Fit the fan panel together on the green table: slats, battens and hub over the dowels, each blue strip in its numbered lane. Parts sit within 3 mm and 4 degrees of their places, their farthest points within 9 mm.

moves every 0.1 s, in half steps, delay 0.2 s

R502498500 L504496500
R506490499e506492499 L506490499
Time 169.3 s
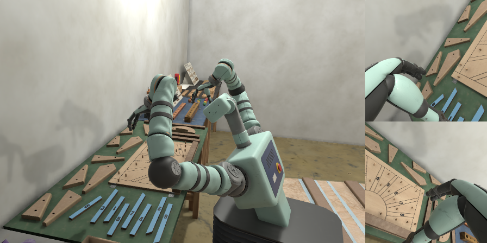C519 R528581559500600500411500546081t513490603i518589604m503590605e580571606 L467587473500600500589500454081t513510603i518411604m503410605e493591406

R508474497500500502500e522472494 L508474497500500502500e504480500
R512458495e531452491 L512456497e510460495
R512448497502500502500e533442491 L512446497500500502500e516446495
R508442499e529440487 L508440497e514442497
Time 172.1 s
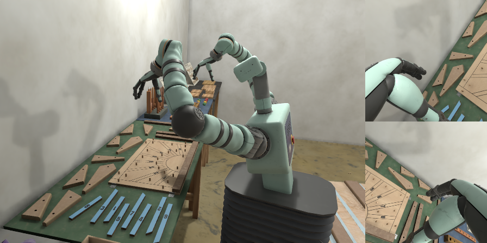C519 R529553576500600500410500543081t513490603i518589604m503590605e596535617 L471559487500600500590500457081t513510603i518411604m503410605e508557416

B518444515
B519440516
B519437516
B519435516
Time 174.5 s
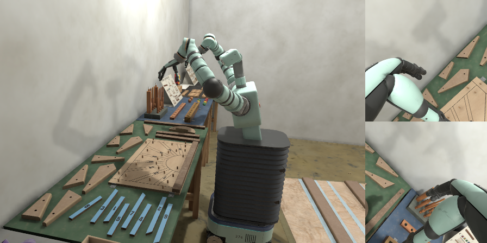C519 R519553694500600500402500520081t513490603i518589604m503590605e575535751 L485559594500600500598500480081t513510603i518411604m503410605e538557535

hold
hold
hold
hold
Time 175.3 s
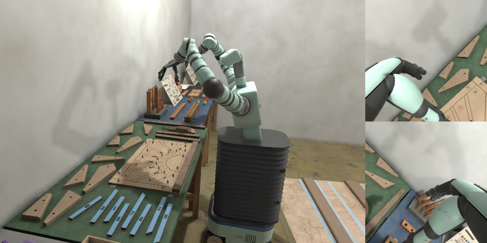C519 R520553693500600500402500520081t513490603i518589604m503590605e575535751 L485559593500600500598500480081t513510603i518411604m503410605e538557535

R503506490492496497500
R506512481486496495500e492508505
R510516473481494492500e492510505
R513518465473492486500e489514507
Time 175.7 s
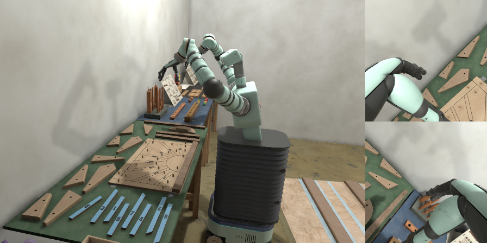C519 R520555691502600496402503518081t513490603i518589604m503590605e574536751 L485559593500600500598500480081t513510603i518411604m503410605e538557535

R516520454464490483500e487518509
R521520446458490478500e485522511
R529514439449494472500e483526514
R534506433441496467500e481530516
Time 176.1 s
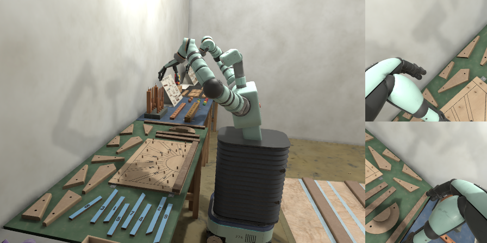C519 R523559681514596474402517510081t513490603i518589604m503590605e572538753 L485559593500600500598500480081t513510603i518411604m503410605e538557535

R542492430434500460500e482534518
R544476430427504450500e484536520
R542458436422510441500e484540520
R535438447417516429500e486542521
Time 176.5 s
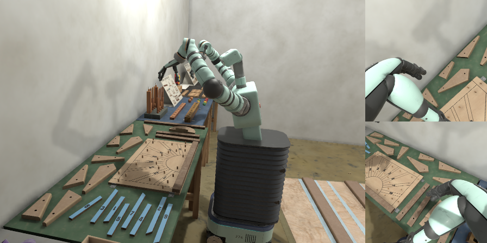C519 R531559665537567436411544494081t513490603i518589604m503590605e569544756 L485559593500600500598500480081t513510603i518411604m503410605e538557535

R519422462416520417500e486546521
R498410482417524407500e488546521
R474410502419528397500e490550523
R446416525420530387500e494550523
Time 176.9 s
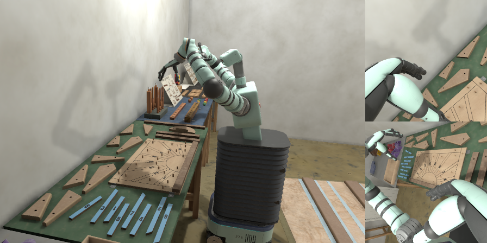C519 R537542653544493410443575466081t513490603i518589604m503590605e566552760 L485559593500600500598500480081t513510603i518411604m503410605e538557535

R422438545423530380500e496552522
R401468563427530374500e498554522
R392504574430530370500e504550522
R393544580434530367500
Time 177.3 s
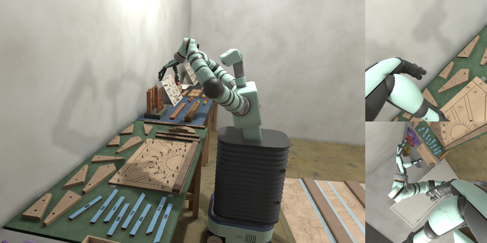C519 R521525660485428433498568427081t513490603i518589604m503590605e565562765 L485559593500600500598500480081t513510603i518411604m503410605e538557535

R403582579440530369500
R422614573446530370500e507544515
R448636567450528372500e511540515
R477648556457528377500e516536517
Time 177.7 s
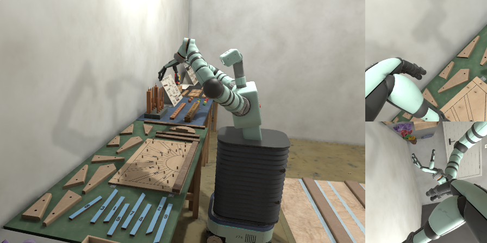C519 R495539679411461476521511403081t513490603i518589604m503590605e567572770 L485559594500600500598500480081t513510603i518411604m503410605e538557535

R508648547466528385500e515532513
R535642537472526392500e513532511
R553630529479524399500e513528511
R564614524486520409500e513522509
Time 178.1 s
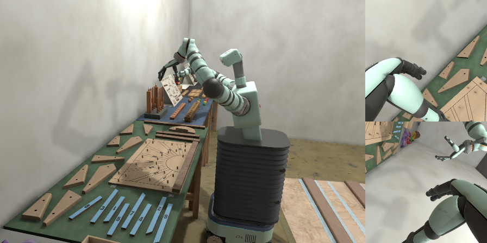C519 R492574692411545496490472404081t513490603i518589604m503590605e571581773 L485559594500600500598500480081t513510603i518411604m503410605e538557535

R572594520491518419500e513520509
R574576518494514428500e510518505
R572558516496512438500e510514505
R565546512499510448500e506514503
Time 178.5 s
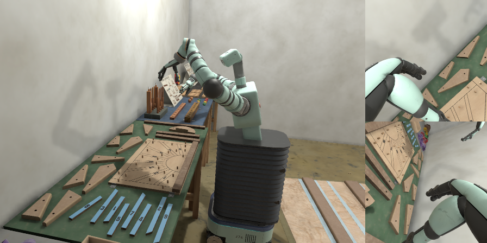C519 R508601697457590499459479411081t513490603i518589604m503590605e574586776 L485559594500600500598500480081t513510603i518411604m503410605e538557535

R555532509500506458500e502514502
R543520506501504468500e500512502
R531512505502502480500e500506500
R518506502501502488500e498502498
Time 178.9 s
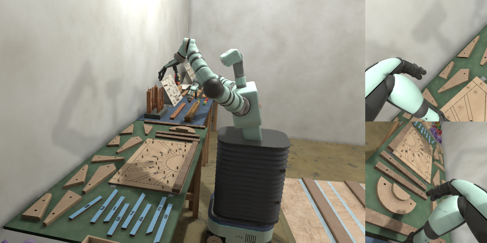C519 R523611699492600499448495415081t513490603i518589604m503590605e577589777 L485559594500600500598500480081t513510603i518411604m503410605e538557535

hold
hold
hold
hold
hold
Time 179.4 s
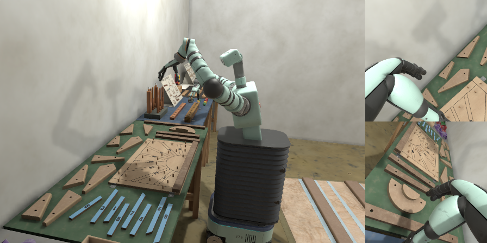C519 R526612700500600500447500415081t513490603i518589604m503590605e578589777 L485559594500600500598500480081t513510603i518411604m503410605e538557535

R504494500
hold
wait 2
L504514520500508500500t500495501i500505501m500506500
L504534544500520500500t500489501i500511501m500511500
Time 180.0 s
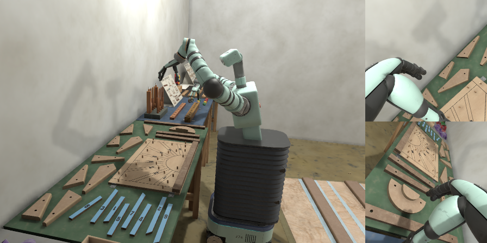C519 R526612700500600500447500415081t513490603i518589604m503590605e578589777 L485559594500600500598500480081t513510603i518411604m503410605e538557535

L504552566500530500500t500489501i500512501m500512500
L505566582500536500500t500488500i500511500m500512500
L506574590500538500500t500489500i500511500m500512500
L506574592502540500500t500497500i500501500m500501500
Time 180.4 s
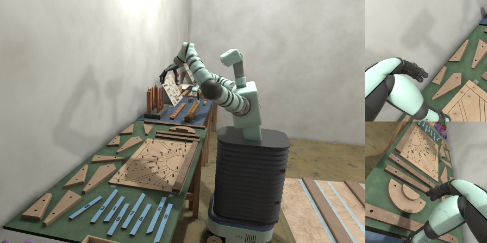C519 R526612700500600500447500415081t513490603i518589604m503590605e578589777 L485566602500600500594500466068t513501605i518421606m503420605e535559536

L506574592502540500500t501482498i500511499m500506499
L506576592502540500500t500496500i500503500m500504500
L506576592502542500500t500498500i500503500
L506576592502542500500i500499500
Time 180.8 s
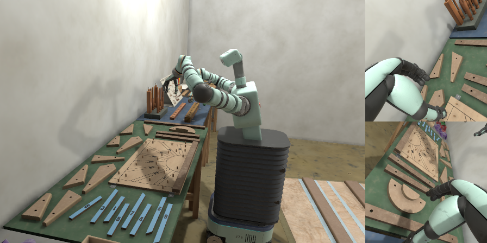C519 R526612700500600500447500415081t513490603i518589604m503590605e578589777 L486584623500600499580500440049t513491605i518430606m503428605e526565542

L506576592500540500500
L506576592500540500500
L506576592502540500500
L506574592502540502500
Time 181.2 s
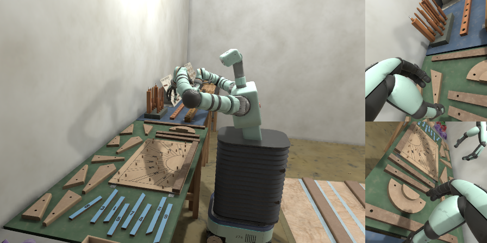C519 R526612700500600500447500415081t513490603i518589604m503590605e578589777 L487601643500600499558499418043t513488605i518433605m504433605e513576554

L506574592502540502500
L506576592502540500500
L504576592502540502500
L504576592502540502500
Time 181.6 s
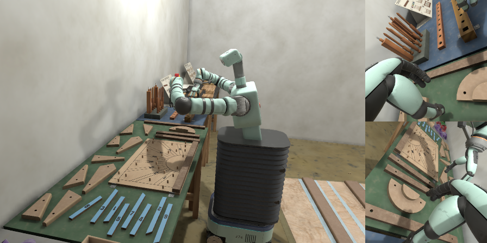C519 R526612700500600500447500415081t513490603i518589604m503590605e578589777 L488618664500600499530499405043t513488605i518433605m504433605e505590570

L506576590500540502500
L506574588500540502500
L505562574502534502500
L505546554502524502500
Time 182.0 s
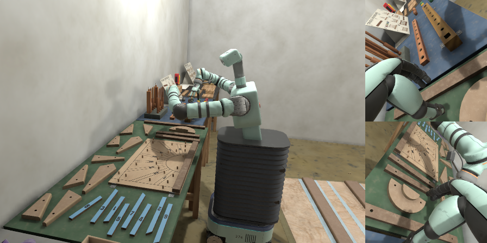C519 R526612700500600500447500415081t513490603i518589604m503590605e578589777 L489635684500600499500499400043t513488605i518433605m504433605e503603591

L504524528500512502500
L503506506500504502500
hold
hold
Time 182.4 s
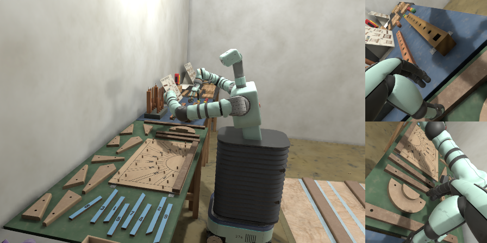C519 R526612700500600500447500415081t513490603i518589604m503590605e578589777 L490646697500600500481500402043t513488605i518433605m504433605e506610606

hold
hold
L502494498
hold
hold
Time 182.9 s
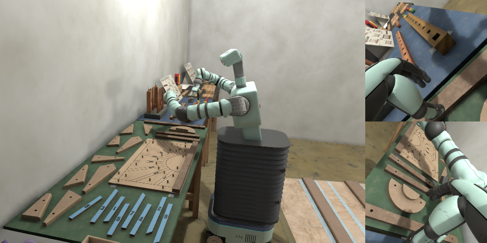C519 R526612700500600500447500415081t513490603i518589604m503590605e578589777 L490646697500600500480500402043t513488605i518433605m504433605e506610606

hold
L502518498
L502540498
L502542498
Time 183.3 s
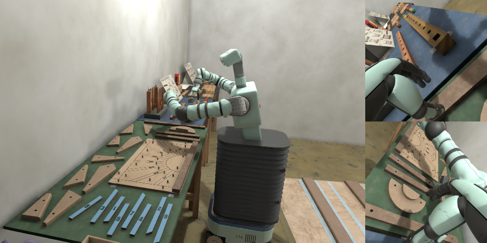C519 R526612700500600500447500415081t513490603i518589604m503590605e578589777 L490647697500600500480500402043t513488605i518433605m504433605e506610606

L502536496t500497500i500503500m500503500
L504526496t500495500i500505500m500505500
L502516498i500505500m500505500
L502506498t500495500i500505500m500505500
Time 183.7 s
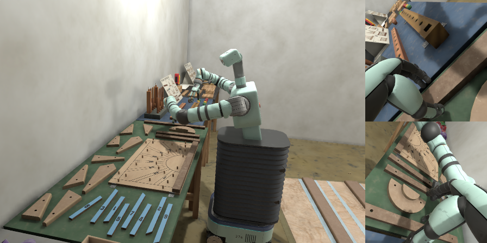C519 R526612700500600500447500415081t513490603i518589604m503590605e578589777 L490657697500600500480500402039t513486605i518435605m504435605e508616606

Lt500496500i500505500m500505500
Lt500496500
Lt500494499i500504499m500502499
Lt501486497i500508498m500503499
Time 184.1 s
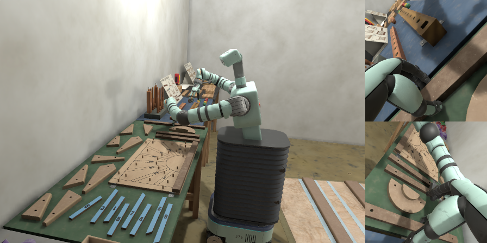C519 R526612700500600500447500415081t513490603i518589604m503590605e578589777 L490658697500600500480500402031t513483605i518440606m504440606e508616606

L502494498t501479494i500512497m500505498
L502482498m500506498
L502468498t501479494i499514496m500508497
L499448490500498498500
L494434474500492500500
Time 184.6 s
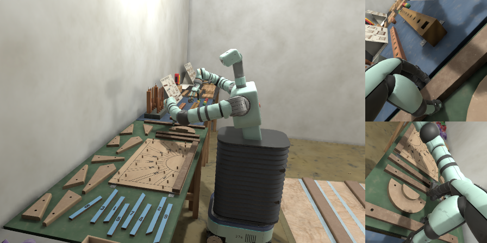C519 R526612700500600500447500415081t513490603i518589604m503590605e578589777 L490656697500600500480500402028t513481604i518441605m504440605e507615605

L483444443500482500500t502480494m500508498
L472460414500472500500
L467478399500468500500
L467492397500468498500
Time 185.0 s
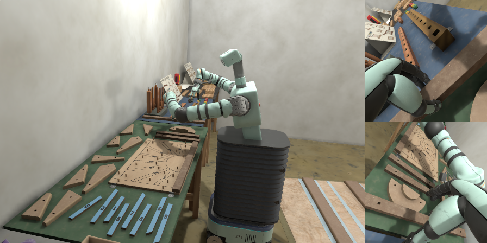C519 R526612700500600500447500415081t513490603i518589604m503590605e578589777 L487645688500600500490500400028t513481604i517441605m503440605e504609593

L467498397500468498500
L465498397500466500500
L467496395500466500500
L467496395500466500500t501481495i500513497
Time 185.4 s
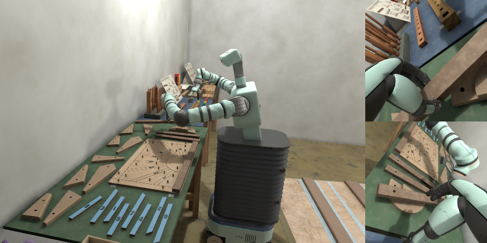C519 R526612700500600500447500415081t513490603i518589604m503590605e578589777 L479644666500600500515500401028t513481604i517441605m503440605e506608571

L465498395498466500500
L465496395498466500500
L464496393500466500500t501482495i499512497m501507498
L464496393500464498500t501483496i499511497m501506498
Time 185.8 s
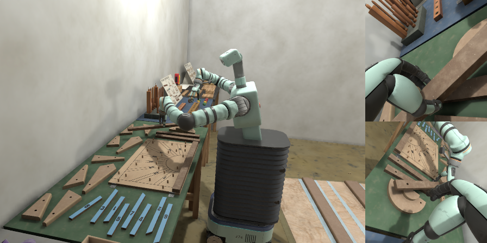C519 R526612700500600500447500415081t513490603i518589604m503590605e578589777 L472644645500600500538500408028t513481604i518441605m503440605e511606557

L464496393498464498500t501484496i500510497
L464498393498464500500t501485496
L464496391500464502500
L464496391500464500500t501483496
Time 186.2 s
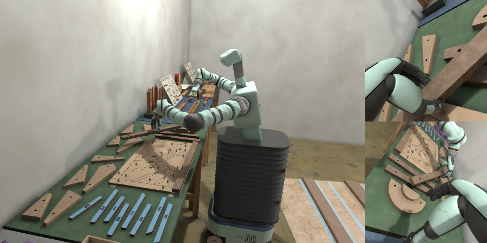C519 R526612700500600500447500415081t513490603i518589604m503590605e578589777 L462643618501600500564500423028t513481605i518441605m504440605e522601540

L464496393498464500500t502480495i499512497m500507498
L464496393498466500500t502479494i499513497
L464496393498466500500
L464496393498464500500
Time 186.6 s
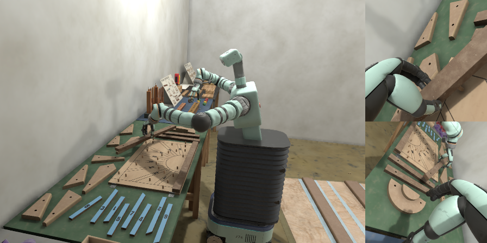C519 R526612700500600500447500415081t513490603i518589604m503590605e578589777 L454644597500600501581500441028t513482604i518441605m504441605e528597534

L464500393498464502500
L465506399500466502500t502481495i499512497
L475518420500472500500
R502498502 L483528447498482500500t502482496
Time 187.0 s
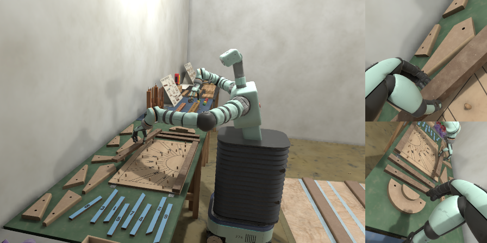C519 R526612700500600500447500415081t513490603i518589604m503590605e578589777 L446644573500600500594500465028t513481604i518441605m504440605e533595530

L492518475498490500500t501483496i500511497m500506498
L499504494
Lt501484496i500510497
Lt501485496
